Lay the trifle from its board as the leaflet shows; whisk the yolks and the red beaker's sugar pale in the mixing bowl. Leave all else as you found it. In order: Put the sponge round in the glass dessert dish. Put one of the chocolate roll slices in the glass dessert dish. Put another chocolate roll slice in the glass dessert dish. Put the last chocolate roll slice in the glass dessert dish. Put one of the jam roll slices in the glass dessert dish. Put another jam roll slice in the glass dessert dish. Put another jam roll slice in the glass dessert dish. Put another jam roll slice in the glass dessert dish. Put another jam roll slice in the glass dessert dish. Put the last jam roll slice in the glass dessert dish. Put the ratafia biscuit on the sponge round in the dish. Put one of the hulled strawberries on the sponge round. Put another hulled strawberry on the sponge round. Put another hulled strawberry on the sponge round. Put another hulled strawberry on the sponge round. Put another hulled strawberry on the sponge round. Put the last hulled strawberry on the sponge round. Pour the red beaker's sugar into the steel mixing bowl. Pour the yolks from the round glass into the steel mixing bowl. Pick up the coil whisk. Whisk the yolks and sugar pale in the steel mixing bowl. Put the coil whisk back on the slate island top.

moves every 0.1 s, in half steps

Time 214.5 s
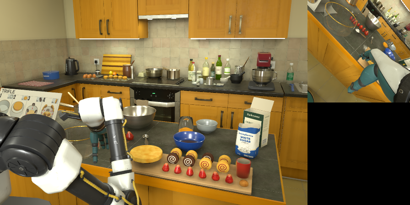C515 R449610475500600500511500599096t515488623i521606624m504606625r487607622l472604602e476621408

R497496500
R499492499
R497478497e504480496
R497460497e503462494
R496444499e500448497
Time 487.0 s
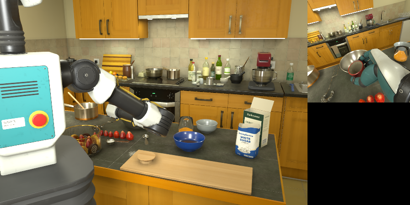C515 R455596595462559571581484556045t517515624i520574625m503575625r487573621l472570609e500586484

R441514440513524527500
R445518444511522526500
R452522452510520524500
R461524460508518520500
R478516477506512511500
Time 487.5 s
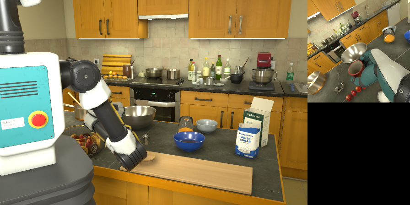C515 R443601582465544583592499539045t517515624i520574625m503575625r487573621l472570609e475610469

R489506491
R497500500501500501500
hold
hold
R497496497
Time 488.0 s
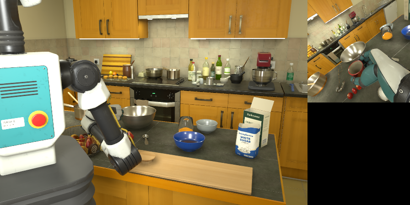C515 R442602582466542584593500537045t517515624i520574625m503575625r487573621l472570609e472611468

B499499499
B496498498
B492495495
B488492492
B483490489
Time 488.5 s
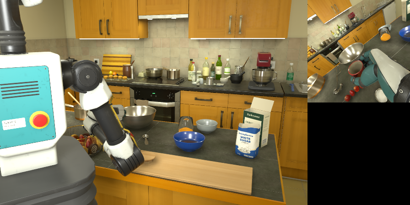C515 R445602580467542584593500536045t517515624i520574625m503575625r487573621l472570609e476611465

B479488487
B475485484
B472483482
B468481480
B466479478
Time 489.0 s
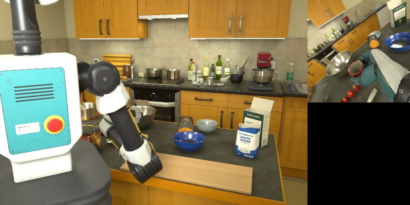C515 R468602570472542586595500531045t517515624i520574625m503575625r487573621l472570609e493611452

B464478476
B460477474
B459476474
B458475473
B456474472
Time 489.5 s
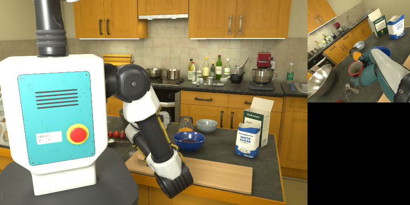C515 R506602548481542589598500521045t517515624i520574625m503575625r487573621l472570609e516611431

B456474472
B456474472
B456474472
B457475473
B459476474
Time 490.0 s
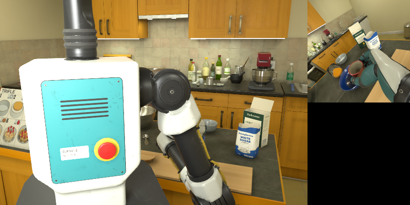C515 R539602525490542590599500511045t517515624i520574625m503575625r487573621l472570609e540611404

B461477475
B462478475
B465479477
B468481480
B471482481
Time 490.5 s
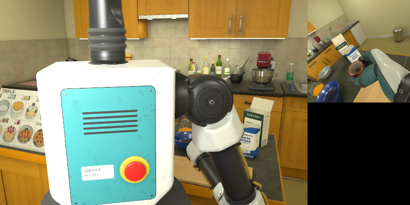C515 R571602497499542591600500501045t517515624i520574625m503575625r487573621l472570609e557611381

B474484483
B478487486
B482490489
B486492491
B491494494
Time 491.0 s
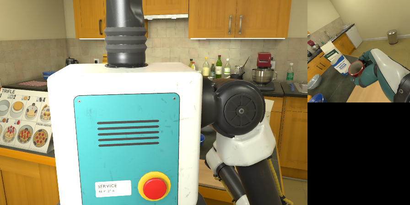C515 R585602482503542591600500496045t517515624i520574625m503575625r487573621l472570609e566611367

B495496497
hold
hold
hold
hold
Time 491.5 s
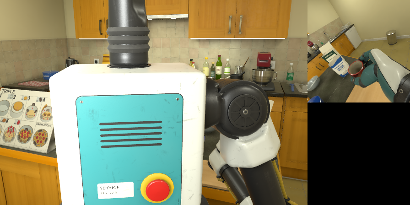C515 R587602481504542591600500495045t517515624i520574625m503575625r487573621l472570609e567611365

hold
hold
R496534501
R493568504
R493586504
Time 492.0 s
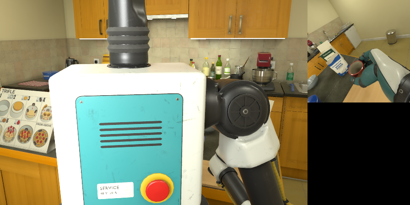C515 R587609481504542590600500495045t517515624i520574625m503575625r487573621l472570609e565612363

R493578504
R494564503
R496548501
R497532500
R499524499
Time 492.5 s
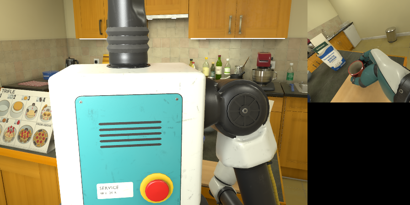C515 R586624482504542591600500495045t517515624i520574625m503575625r487573621l472570609e560614361

R499516499
R497510500
R497504500
hold
hold
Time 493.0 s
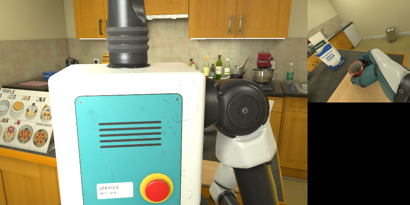C515 R586627482504542591600500495045t517515624i520574625m503575625r487573621l472570609e559614361

hold
R499498501t500519497i500490498m501494499r500498500
Rt500506500i500497500m500498500r500499500
Rt500499500i500501500m500501500r500501500l500501500
Rt500497500i500503500m500503500r500503500l500504500
Rt500496500i500505500m500505500r500506500l500506500
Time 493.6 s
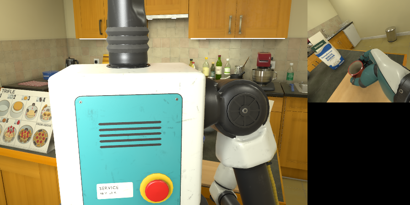C515 R586627482504542591600500495050t517512625i521577625m504577626r487575621l472572609e559614361

R497498500t499485499i500518499m500517499r500519500l499523499
Ri500516500m500516500l500521498
Rt499492500m500511500r500513500
Rt499499500l501505499
hold
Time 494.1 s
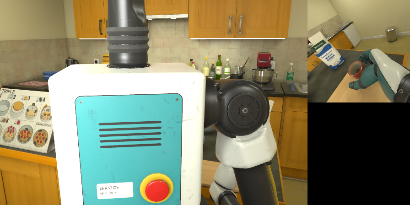C515 R586628482504542591600500495079t515499624i521594625m503593625r487594622l472595607e559614361

R499494499
R497480483
R497460466
R495434449
R491412445499498501500m501500500
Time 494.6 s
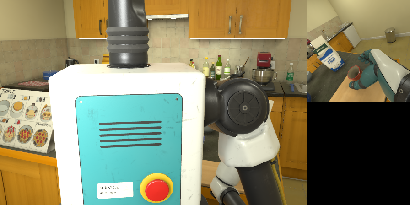C515 R586620476504542591600500495078t515500624i521594625m503593625r487594622l473593608e563612355

R478396469496494504500
R462388504491490508500
R450394543489484511500
R443402567489478511500
R443408579490474513500
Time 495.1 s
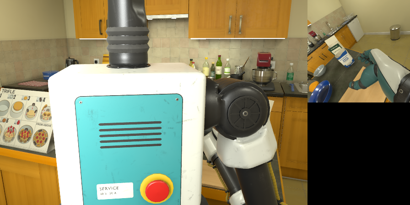C515 R576595478491548587600508506078t515500624i521594625m504593626r487594622l473593608e562613368

R443408579491470511500
R444408577496464510500
R446408576499460507500
R446408576501456504500
R444408577506454503500
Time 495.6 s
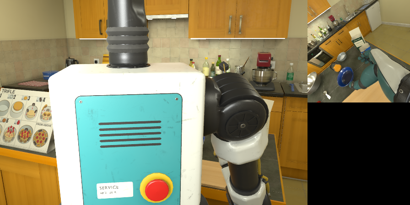C515 R561573498461550577592516536078t515500624i521594625m504593626r487594622l473593608e559606398

R444408577510450501500
R444408577514448497500
R446410576517448494500
R446414573520450495500
R456428560520460495500
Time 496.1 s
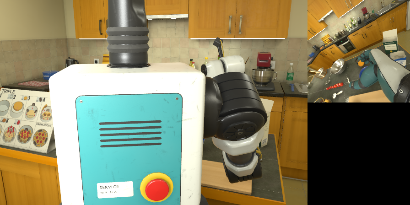C515 R546550517431543558567508574078t515500624i521594625m504593626r487594622l473593608e560592419

R469448542517470494500
R483470520511484497500
R494488506
hold
hold
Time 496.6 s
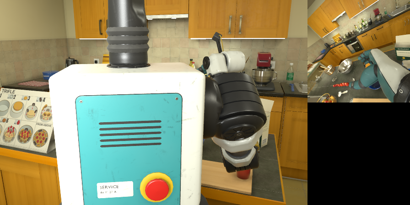C515 R542544522424540551556500583078t515500624i521594625m504593626r487594622l473593608e559587424

hold
hold
hold
R499500499
hold
hold
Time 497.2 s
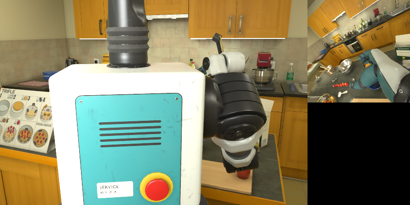C515 R542544523424540551556500583078t515500624i521594625m504593626r487594622l473593608e559587424

R497496497
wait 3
B499498502
B497496504
B495493505
B494491507
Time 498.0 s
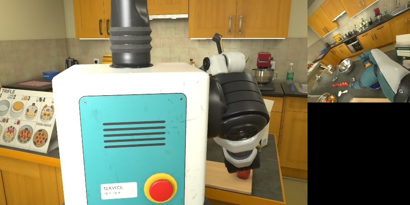C515 R542544522424540550555500584078t515500624i521594625m504593626r487594622l473593608e561587423

B492489510
B491487512
B489485513
B488483514
B487481516
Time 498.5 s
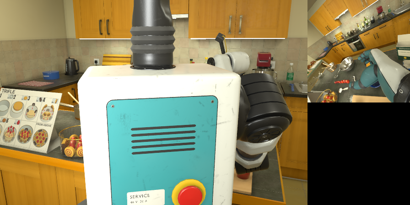C515 R542544520421540547551500586078t515500624i521594625m504593626r487594622l473593608e566587422

B486479518
B484477520
B483476521
B482474523
B481472524
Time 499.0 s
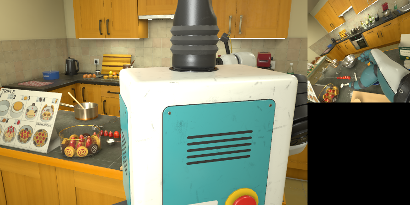C515 R543544516418540540544500590078t515500624i521594625m504593626r487594622l473593608e574587421

B480470525
B478469527
B478468528
B477466529
B476465530
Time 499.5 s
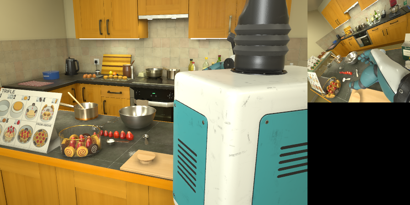C515 R545544511414540531534500594078t515500624i521594625m504593626r487594622l473593608e586587420

B476464531
B475462532
B474462533
B474462533
B473460534
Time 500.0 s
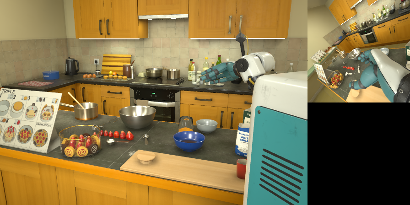C515 R548544506411540521523500597078t515500624i521594625m504593626r487594622l473593608e599587420

B473459535
B472459535
B472459535
B472459536
B473459536
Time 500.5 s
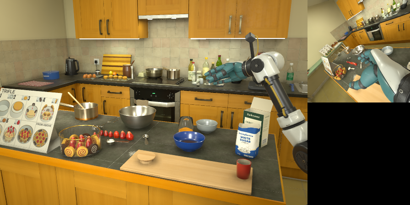C515 R552544500409540508508500600078t515500624i521594625m504593626r487594622l473593608e614587422

B472458535
B472459535
B473459535
B474460534
B473461534
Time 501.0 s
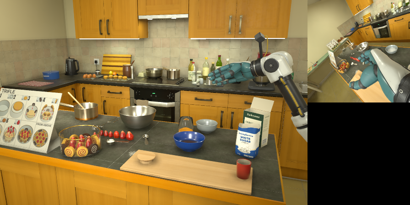C515 R557544496409540496495500600078t515500624i521594625m504593626r487594622l473593608e629587427

B474462533
B475463532
B475463531
B475464531
B477466529
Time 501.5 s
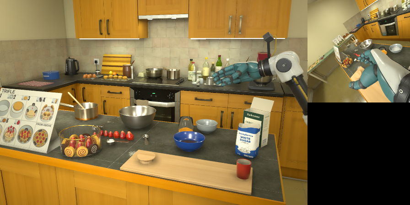C515 R561544492410540484483500599078t515500624i521594625m504593626r487594622l473593608e641587432

B478467529
B479468528
B479469526
B480471524
B481472524
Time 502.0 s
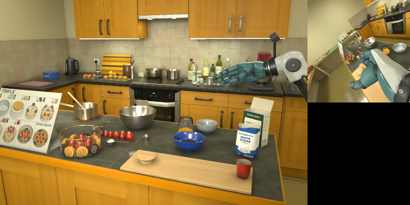C515 R566544489412540475473500596078t515500624i521594625m504593626r487594622l473593608e651587438

B483475522
B483477521
B485479519
B486480517
B487481515
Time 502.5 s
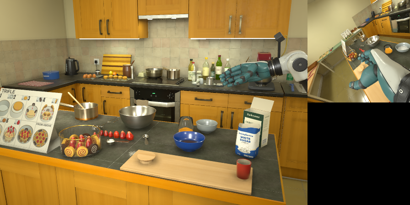C515 R568544487414540469466500594078t515500624i521594625m504593626r487594622l473593608e658587443

B489484514
B491486512
B492488510
B493491508
B495493507
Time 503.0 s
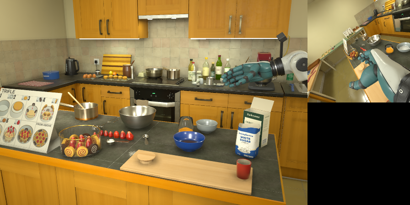C515 R570544487415540466462500593078t515500624i521594625m504593626r487594622l473593608e662587446

B496495505
B497497503
hold
B500499500
B499497501
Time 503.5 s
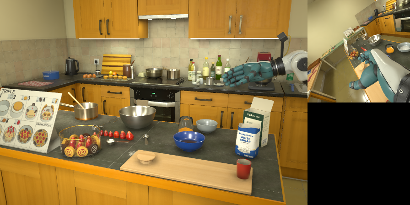C515 R571544486416540465461500592078t515500624i521594625m504593626r487594622l473593608e663587446

B498496502
B498494503
B497492504
B496491505
B495490505
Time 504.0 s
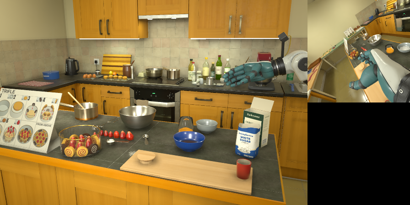C515 R572544488416540464460500592078t515500624i521594625m504593626r487594622l473593608e665587449

B494488506
B494486507
B493484508
B492483508
B492482509
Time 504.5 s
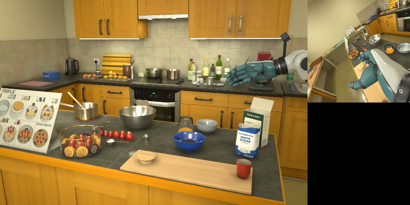C515 R576544490417540461458500591078t515500624i521594625m504593626r487594622l473593608e669587454

B492481510
B491479511
B490477512
B489476512
B488475512
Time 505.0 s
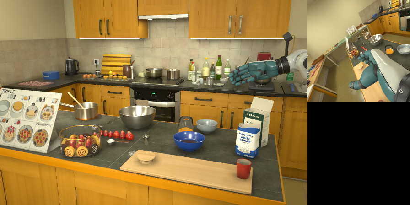C515 R579544493419540458454500589078t515500624i521594625m504593626r487594622l473593608e675587462

B488473513
B488472514
B487470515
B486469516
B486469516
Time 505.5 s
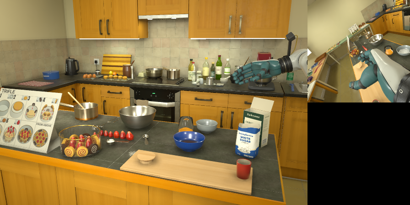C515 R586544499421540453449500586078t515500624i521594625m504593626r487594622l473593608e682587472

B486468517
B485466517
B484465517
B484464518
B484462519
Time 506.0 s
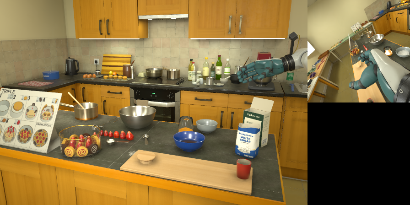C515 R592544505424540448444500583078t515500624i521594625m504593626r487594622l473593608e690587485

B484462519
B483461520
B482460521
B482459520
B482458521
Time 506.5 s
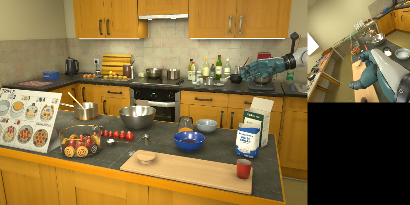C515 R599544514429540442437500577078t515500624i521594625m504593626r487594622l473593608e698587501

B482459521
B481457522
B481456522
B481456522
B481455522
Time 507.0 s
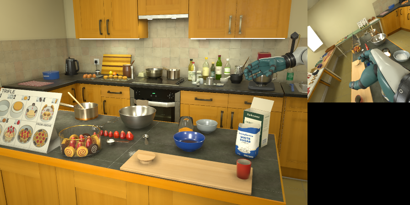C515 R605544522434540437431500572078t515500624i521594625m504593626r487594622l473593608e705587518

B481455522
B481456522
B480455523
B480454524
B480455523
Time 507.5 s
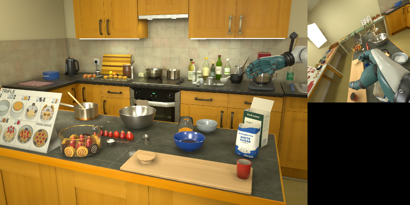C515 R611544532439540431425500566078t515500624i521594625m504593626r487594622l473593608e711587537

B480454523
B480454523
B480454523
B480454523
B481454523
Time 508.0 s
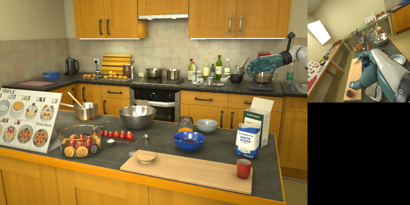C515 R616544544446540426419500559078t515500624i521594625m504593626r487594622l473593608e716587557

B481455522
B480455523
B480455523
B481455522
B481455522
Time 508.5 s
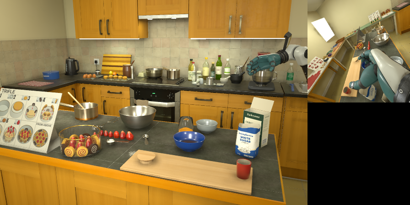C515 R621544556453540421414500551078t515500624i521594625m504593626r487594622l473593608e718587577

B481456522
B481456523
B481457522
B481458521
B482458521
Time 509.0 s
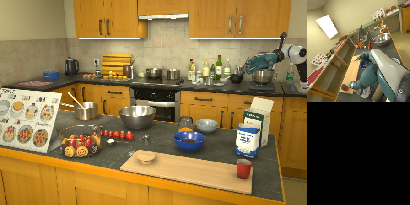C515 R623544566459540418410500545078t515500624i521594625m504593626r487594622l473593608e719587596

B482459521
B482460520
B483461520
B484462519
B484463518
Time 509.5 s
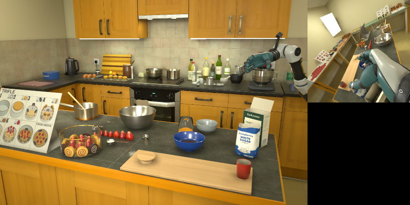C515 R626544578466540415407500537078t515500624i521594625m504593626r487594622l473593608e718587614

B484463518
B484464519
B484465518
B485467516
B486468516
